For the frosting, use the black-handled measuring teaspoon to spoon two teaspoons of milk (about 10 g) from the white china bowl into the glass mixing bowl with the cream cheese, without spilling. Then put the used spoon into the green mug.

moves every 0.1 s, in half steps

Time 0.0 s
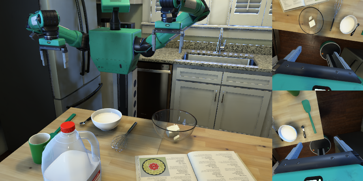C523 R402576502500600500405500533110e353535581 L534557495500600501405500532110e585514573

R499498504 L499498504
L499502504499500501500
R496498504 L497508506496500502497
R495496506 L498520509493500505500
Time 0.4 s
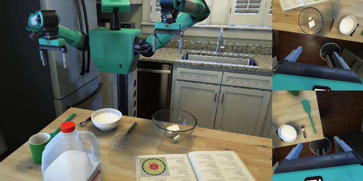C523 R402576502500600500405500533110e353535581 L534558496499600499405500532107e586515573

R492496509 L498534511489500509497
R491494510 L499550516484500515500
R488494511 L498564520478502518496
R486492512 L498576523474502520500
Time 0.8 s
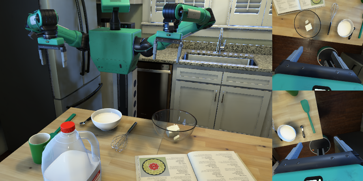C523 R400575504500600500405500533110e352534582 L534570499488598486406494534100e597525577

R485494513 L497584524473502521495
R485494513 L495580523474500523500
R486494512 L495570520480500519500
R486494512 L497560519481502515500
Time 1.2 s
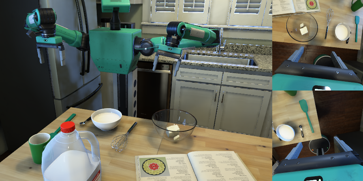C523 R397574506500600500405500533110e349534584 L533587503474592469408486536095e611554582

R486494512 L490562518481502515496e515694492
R484494512 L480568519480502517500e494712495
R482494514 L468570520479500514495e482668505
R482492516 L451560518483500509500e485594508
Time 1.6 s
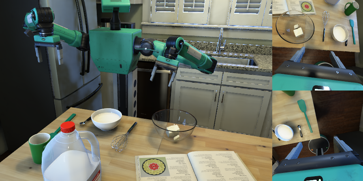C523 R394573507500600500405500533110e346534586 L529599505465584458410482539086e611595582

R484494515 L443544516487500505496e494526500
R488494511 L448526510
R493496507 L455516505496502499500
R495496506 L459512503e502438480
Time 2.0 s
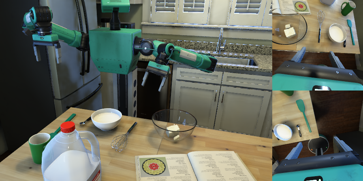C523 R392572509500600500405500533110e344534588 L516607507464580452410484541082e611593581

R493496507 L461514508499500499495e489480471
R493496507 L456512506499498499500e469540453
R495498506 L448512504
R496498504 L443512503500500497500
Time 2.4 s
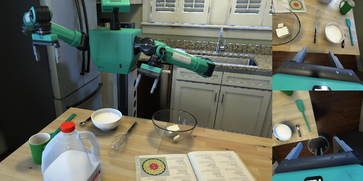C523 R391572510500600500405500533110e343533589 L506610507465580452410485540077e606597572

R495496506 L434514505498500496495
L415518507497500494500
R495496506 L400522506498500493495
L393524505498500493500
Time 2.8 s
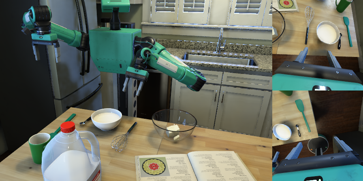C523 R390571510500600500405500533110e343533589 L488614508468581451409489541067e588613555

L393524505497500494495
L394522507497500494500
L397522506498500493495
L397524506498500493500
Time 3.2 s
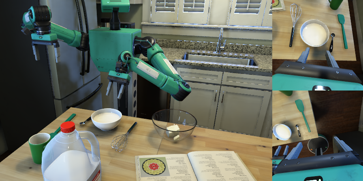C523 R390571510500600500405500533110e343533589 L465620508472582449409495541057e563622541

L401526505497500494496
L410528504497500494500
L424534504498500496500
L439542502500502497500
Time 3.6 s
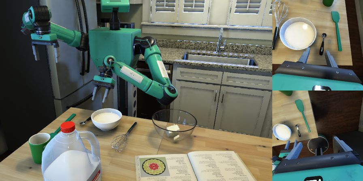C523 R390571510500600500405500533110e343533589 L447627508476582448409499541053e543626536

L456546501499502499497
L472550499499500499500
L484548499
L493540499
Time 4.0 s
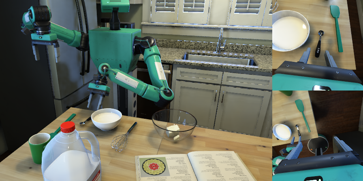C523 R390571510500600500405500533110e343533589 L442636508477582448409500541050e539631538

L499530499
L501520499
L500510500
hold
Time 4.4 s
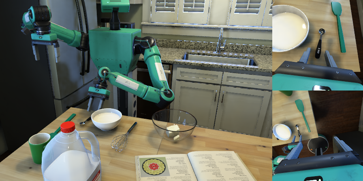C523 R390571510500600500405500533110e343533589 L441641507476582448409500541050e540633539

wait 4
R500496506 L502496504
hold
hold
R502498504
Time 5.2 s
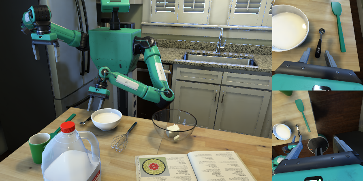C523 R390571511500600500405500533110e343533589 L441641508476582448409500541050e540633539

hold
hold
L499502501
L497506500500502500495
L493514499
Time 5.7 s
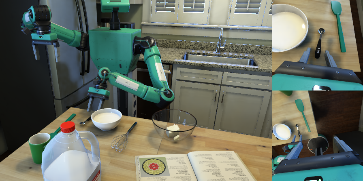C523 R390571511500600500405500533110e343533589 L441642507476582448409500542045e540633540

L491522498499502499491
L491524498e501502501
L494518497499502501500e504500501
L499510499
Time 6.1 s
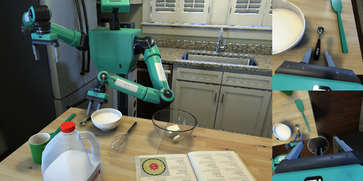C523 R390571511500600500405500533110e343533589 L439647506475582448410500543041e540634540

L501506501
hold
hold
L500498503500500500491
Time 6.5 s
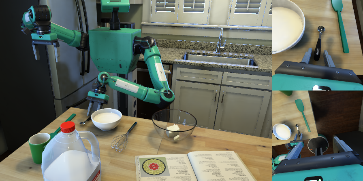C523 R390571511500600500405500533110e343533589 L439647506475582448410500543040e541634541

hold
hold
hold
L499498501500500500468
hold
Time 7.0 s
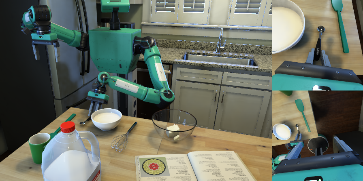C523 R390571511500600500405500533110e343533589 L439647506475582448410500543021e541634541

hold
L501498501
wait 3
L500492503
L500484503
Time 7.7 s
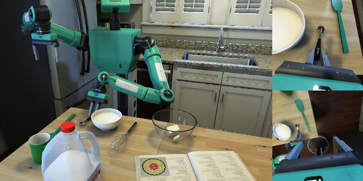C523 R390571511500600500405500533110e343533589 L439647506475582448410500543021e541634541

L504470501501502499500
L508456500501506499500
L517440496503510497500
L526430492505516494500
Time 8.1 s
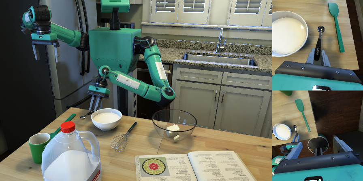C523 R390571511500600500405500533110e343533589 L442637506474583451412501548021e541630538

L536430487508522491500
L545436484508526491500
L549450479509528490500
L550466478511530488500
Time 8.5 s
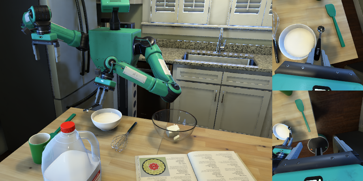C523 R390571511500600500405500533110e343533589 L451625501472588462423503564021e548621534

L550476475511532488500
L550482475511532488500
L548484474511532488500
L547484472509532487500
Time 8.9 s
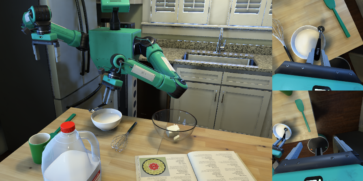C523 R390571511500600500405500533110e343533590 L462622495472593476441503581021e555614533

L544484472508532488500
L541486472509532490500
L537486474509528490500
L530488479508524491500e505464488
